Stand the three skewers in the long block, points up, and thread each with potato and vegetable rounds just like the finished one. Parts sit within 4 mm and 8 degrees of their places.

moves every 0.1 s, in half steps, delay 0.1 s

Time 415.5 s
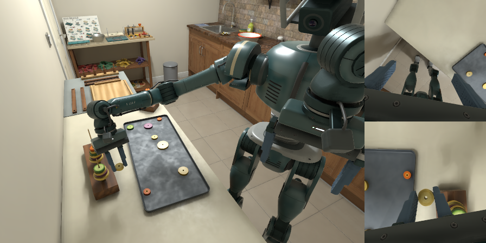C535 R448636378523593470419501441031e487597448 L559572317501600500419501558110e633528316

R434464509501538502500
R438466506500536500500
R441470505500532500500
R458484505501522502500
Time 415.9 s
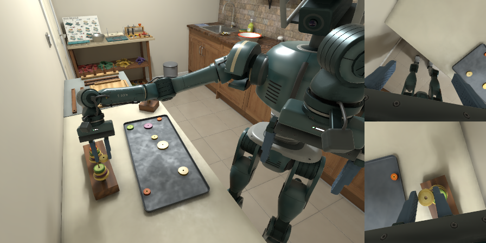C535 R435629380513593466406501466031e485591445 L559572317501600500419501558110e633528316

R476500502501514502500
R490506501
R498504499
hold
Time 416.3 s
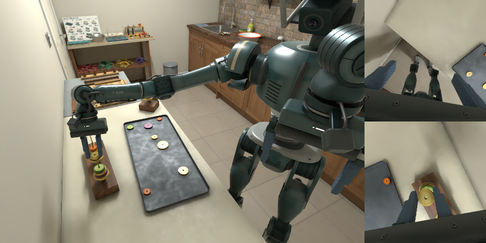C535 R428627380509593465403500477031e484589443 L559572317501600500419501558110e633528316

hold
R502506499
R502514499
R500518500
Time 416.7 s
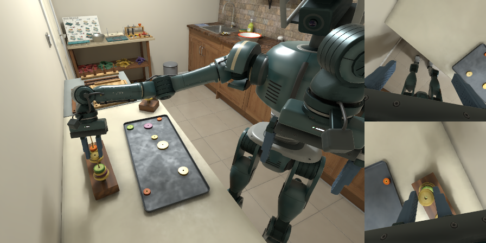C535 R429628380508593465403500477031e484589443 L559572317501600500419501558110e633528316

R500520500
R500526500
R500534500
R500540500
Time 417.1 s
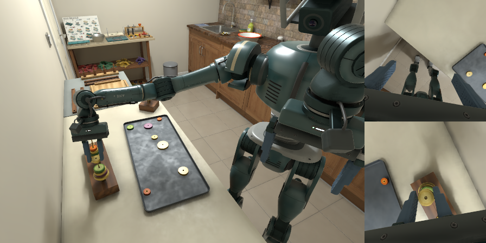C535 R429632380509593465403500477031e485591443 L559572317501600500419501558110e633528316

R501540502
R501530502
R500518500500500500513
R500508500
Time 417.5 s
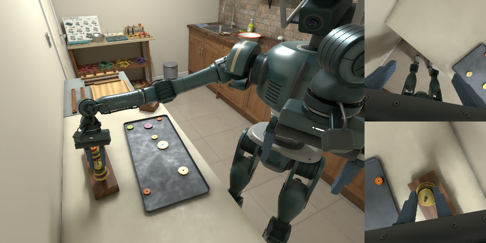C535 R429640380509593464403500477031e486593443 L559572317501600500419501558110e633528316

hold
hold
hold
hold
R500484500
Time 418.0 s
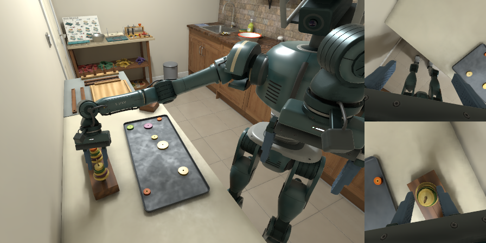C535 R429641380509593465403500477044e486594443 L559572317501600500419501558110e633528316

R500466500
R503442497500504500500e497490503
R511432495500510500500
R522452490500522500500
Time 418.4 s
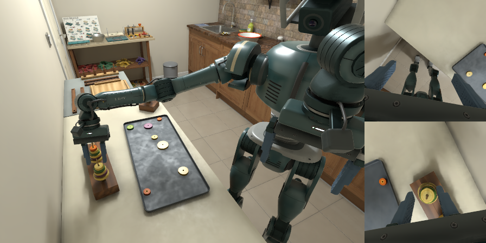C535 R429632380508593464402500479044e485592443 L559572317501600500419501558110e633528316

R531484486500532500500
R537512482499536498500
R539524483499536498500
R542530485500538500500
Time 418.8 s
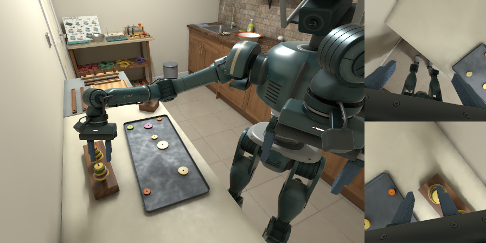C535 R436630377500593463400500501044e486595449 L559572317501600500419501558110e633528316

R542528485500538500500
R542528487499538498500
R543530489499538498495
R541530491500538500500
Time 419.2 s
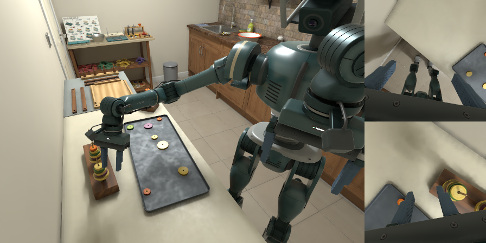C535 R445636374490593465404501529044e489601455 L559572317501600500419501558110e633528316

R542528493500538500500e517528510
R542528495500538500500
R543528497500538500500
R544528501500538500500
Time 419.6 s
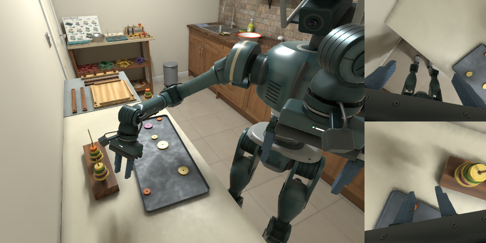C535 R454642373480593469416500554039e492607458 L559572317501600500419501558110e633528316

R544530503499538498500
R543530505499540498500
R543528505500538500500
R545530505500538500500
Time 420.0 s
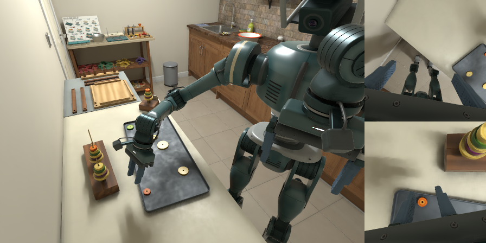C535 R463648374473593475434501575039e496612459 L559572317501600500419501558110e633528316

R543532505500536500500
R528532503500524500500
R515532502502512499500
R504522501
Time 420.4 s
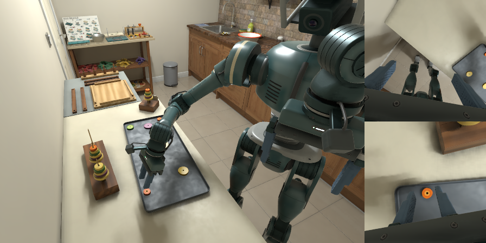C535 R471654374468593481451501587039e500617457 L559572317501600500419501558110e633528316

R502508501500502500500
R500500500
hold
hold
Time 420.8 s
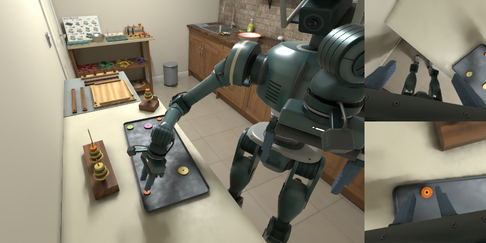C535 R471656375468593482453500588039e501618457 L559572317501600500419501558110e633528316

R500510500
R500522500
R500540500
R498550499500500500497
R500544500
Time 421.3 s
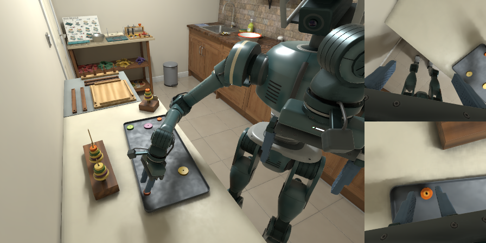C535 R471661374468593482452500588039e502619458 L559572317501600500419501558110e633528316

R500528500500500500497
R500512500
R500504500500500500497
hold
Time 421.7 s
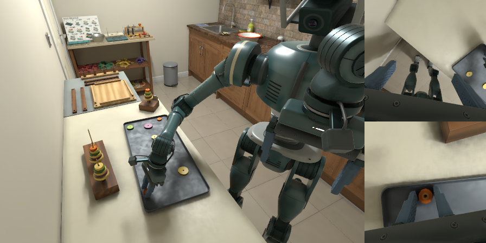C535 R471667374468593482453500588033e503621458 L559572317501600500419501558110e633528316

R500500500500500500497
hold
R500500500500500500497
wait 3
R500482500
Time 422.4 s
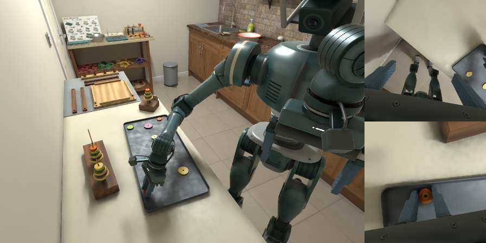C535 R471667374468593482453500588027e503621458 L559572317501600500419501558110e633528316

R498462501
R485432506e484484500
R468414513e476474502
R444416523e471464508
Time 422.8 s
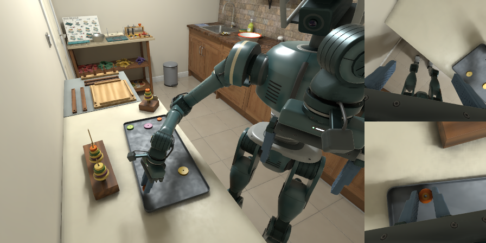C535 R470660375468593482453500588027e501619458 L559572317501600500419501558110e633528316

R421428531e470460510
R409434530
R409438522
R407436514
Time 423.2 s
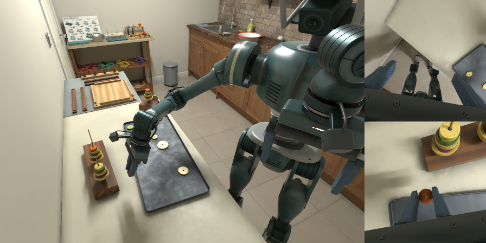C535 R455644380468593483453500588027e495611459 L559572317501600500419501558110e633528316

R407436508
R411440501500500500500
R424452495
R447474495
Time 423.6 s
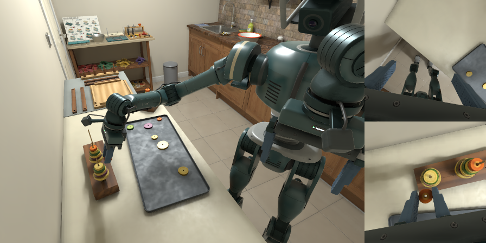C535 R435630382468593483453500588027e489602453 L559572317501600500419501558110e633528316

R470494497
R487502499
hold
hold
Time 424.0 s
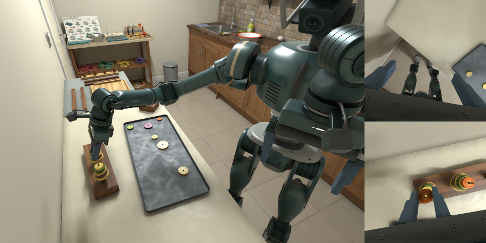C535 R427627382468593483453500588027e488599448 L559572317501600500419501558110e633528316

hold
hold
R500510500
R500518500
R500524500
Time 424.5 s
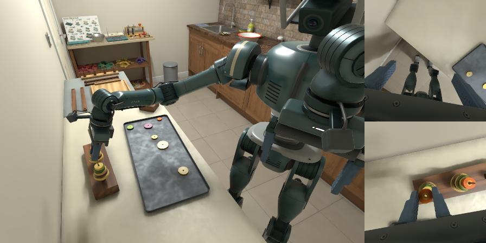C535 R427628381468593483453500588027e488599448 L559572317501600500419501558110e633528316

R500524500
R500532500
R500540500
R500536500
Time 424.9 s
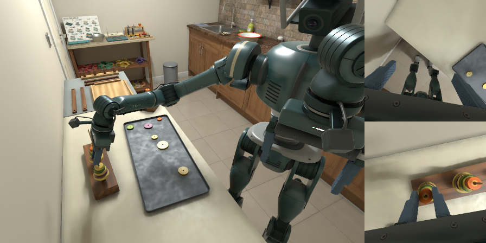C535 R427635381468593483452500588027e488601449 L559572317501600500419501558110e633528316

R500522500500500500513
hold
hold
R500500500
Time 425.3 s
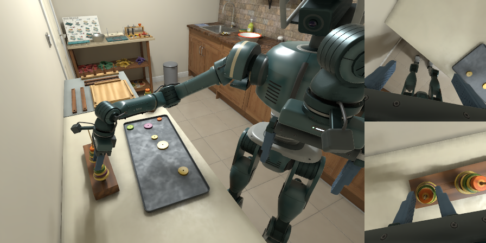C535 R427639381468593483452500588040e489603450 L559572317501600500419501558110e633528316

hold
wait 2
R500484500500500500529
R501466502
R508446508e495488503
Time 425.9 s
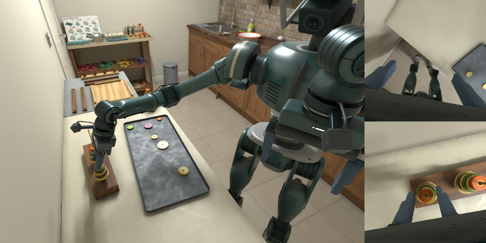C535 R427637381468593483452500588045e489602450 L559572317501600500419501558110e633528316

R523442515
R546466531
R565502549
R578528562
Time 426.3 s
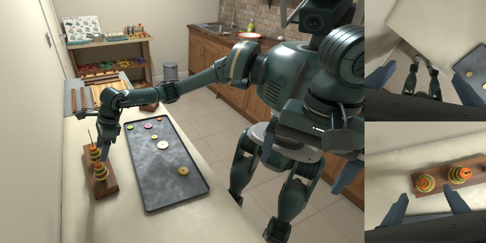C535 R434628386468593483453500588069e489601454 L559572317501600500419500558110e633528316

R581536565e529506602
R580538568e533496603
R576538569e537488600
R572538570e550506586
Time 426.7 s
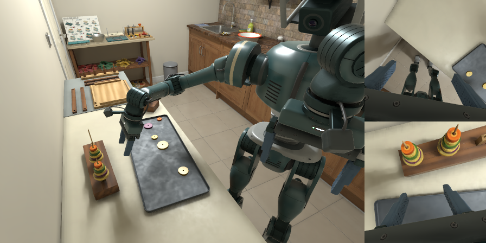C535 R451635400468593483453500588069e494602475 L559572317501600500419500558110e633528316

R567536573e567534573
R562538579e579540570
R560538586
R557540590
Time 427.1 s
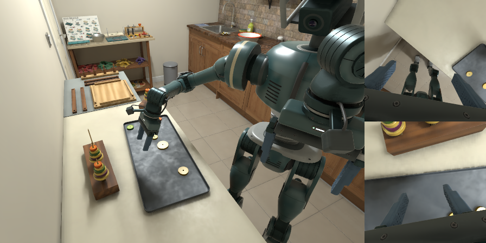C535 R465642416468593482453501588069e507606492 L559572317501600500419500558110e633528316

R554538593
R551538592
R546536587e619514545
R534536566e594512527
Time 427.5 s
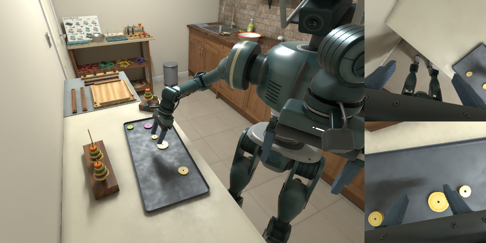C535 R476650435468593482453501588069e530610506 L559572317501600500419500558110e633528316

R518536537
R506526513
hold
hold
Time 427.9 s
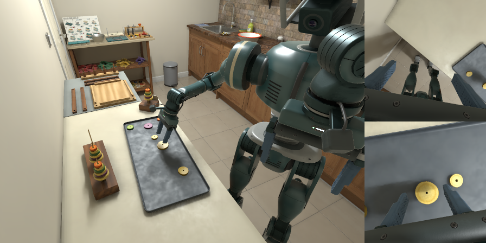C535 R479656442468593482453501588069e544612510 L559572317501600500419501558110e633528316

hold
R501512498
R501524498
R500540500
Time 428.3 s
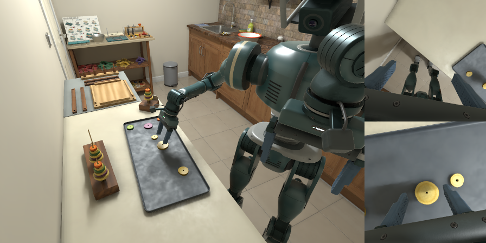C535 R480658442468593483453501588069e544612510 L559572317501600500419501558110e633528316

R500548500499500502497
R500542500
R500528500500500500497
R500514500
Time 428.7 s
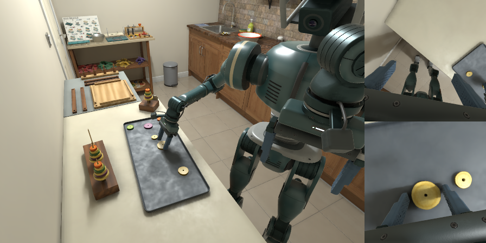C535 R480666442468593482453501588063e546614509 L559572317501600500419501558110e633528316

R500504500500500500497
hold
R500500500500500500497
hold
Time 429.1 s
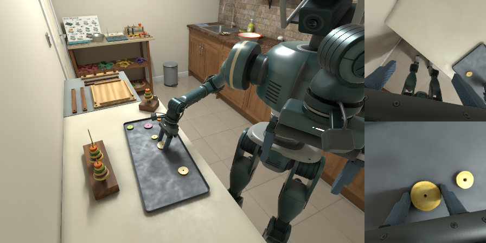C535 R480667442468593482453501588057e546615508 L559572317501600500419501558110e633528316

R500500500500500500497
hold
hold
R500500500500500500497
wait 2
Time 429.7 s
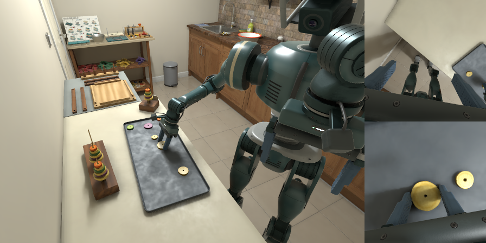C535 R480667442468593482453501588054e546615508 L559572317501600500419501558110e633528316

R500484500
R498466501
R485440500
R469426500
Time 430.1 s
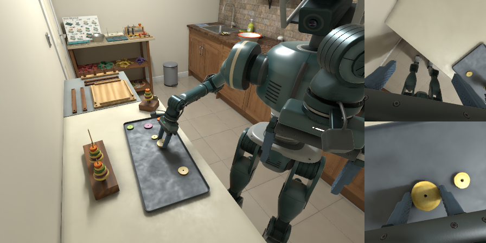C535 R479663442468593482453501588054e546614509 L559572317501600500419501558110e633528316

R437432498
R413448498
R398458498
R396460498
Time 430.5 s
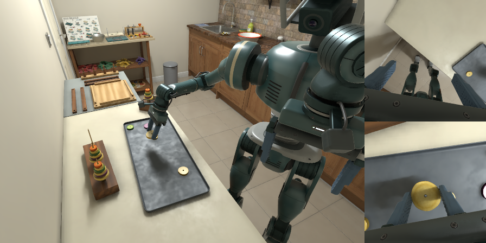C535 R465650442468593482453501588054e534611508 L559572317501600500419501558110e633528316

R397460494
R399462487
R400464483500500500500
R399462477
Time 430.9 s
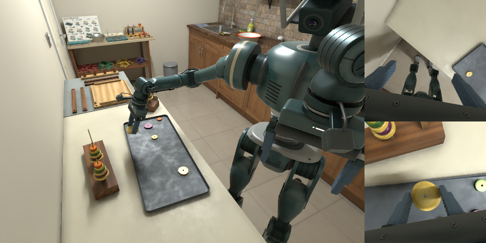C535 R443642440468593483453501588054e516604502 L559572317501600500419501558110e633528316

R402462472
R406462467
R424468470
R442476478
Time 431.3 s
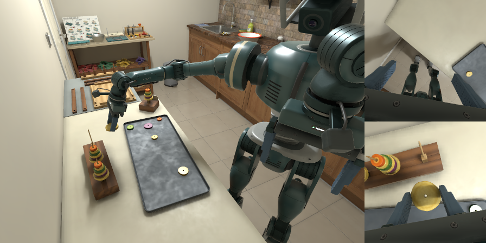C535 R423634434468593483453500588054e499590493 L559572317501600500419501558110e633528316

R452482484e472494458
R454484481e476522446
R450482474e474530432
R443476472
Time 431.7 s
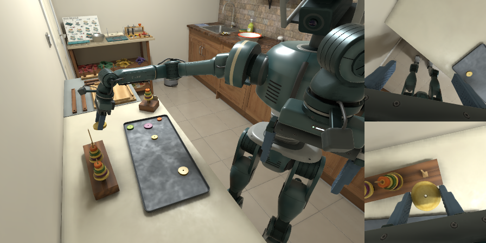C535 R412630430468593483453500588054e492586484 L559572317501600500419501558110e633528316

R447480473
R463492479
R480502489
hold
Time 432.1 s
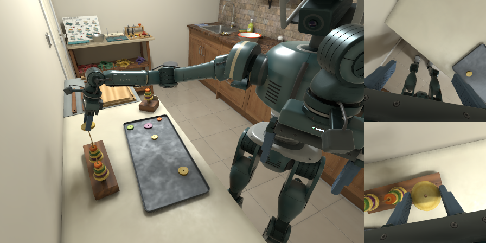C535 R403627425468593483452500588054e487589469 L559572317501600500419501558110e633528316

R498500499
R500500500
hold
R500504500
R498510501
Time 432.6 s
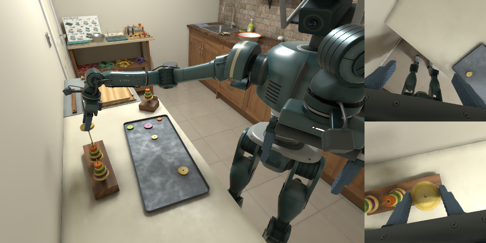C535 R402628425468593483453500588054e486589468 L559572317501600500419501558110e633528316

R500516500
R500520500
R500526500
R500534500
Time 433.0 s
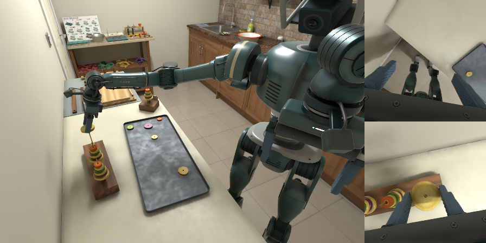C535 R402631425468593483453500588054e487590468 L559572317501600500419501558110e633528316

R500546500
R500560500
R500566500
R501562502
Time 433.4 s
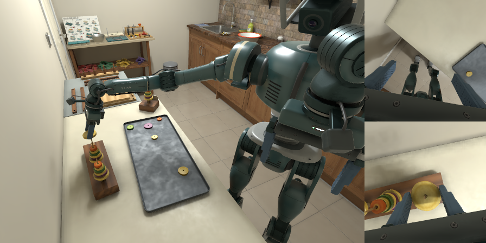C535 R402640425468593483453500588054e488593467 L559572317501600500419501558110e633528316

R501546502
R502530499
R500516500500500500516
hold
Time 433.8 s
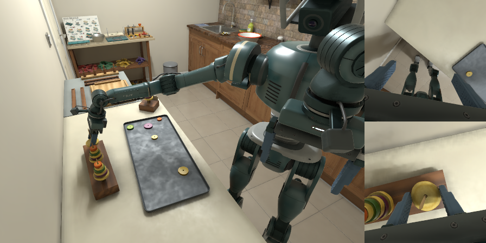C535 R402651425468593483453500588054e489596466 L559572317501600500419501558110e633528316

R500500500
hold
hold
hold
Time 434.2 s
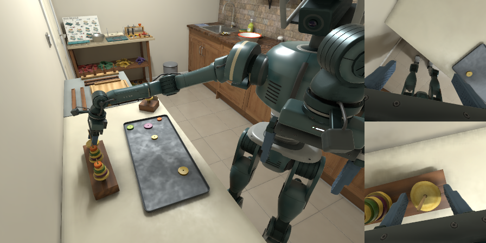C535 R402651425468593483453500588070e489597466 L559572317501600500419501558110e633528316

R500484500
R500466500
R500436500
R502416499
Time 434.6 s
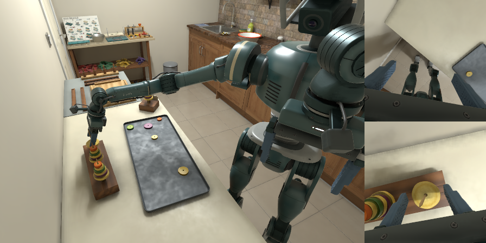C535 R402647425468593483453500588070e488595467 L559572317501600500419501558110e633528316

R510408508e497474521
R523420515500500500489e504474538
R537456530e513458571
R552490540e524430599
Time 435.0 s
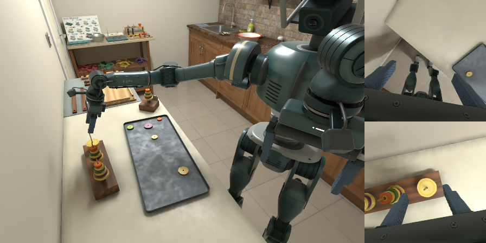C535 R405629427467593483453500588063e488590472 L559572317501600500419501558110e633528316

R561512542e529386600
R561520536500498500500e525342570
R561524536
R564530547499500498500
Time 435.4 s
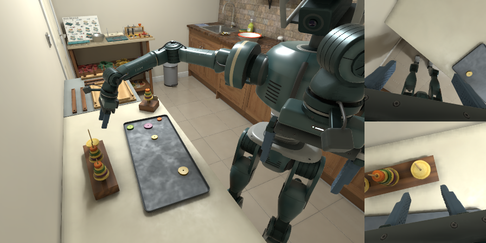C535 R418632436467593483452499588059e493567490 L559572317501600500419501558110e633528316

R570534560
R572536570
R571536574
R568538577
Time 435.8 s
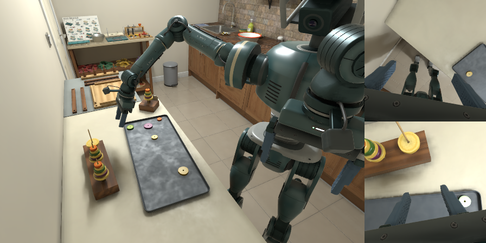C535 R433639449468593483453500588059e499543492 L559572317501600500419501558110e633528316

R565538580
R559538584
R556538587
R554538585
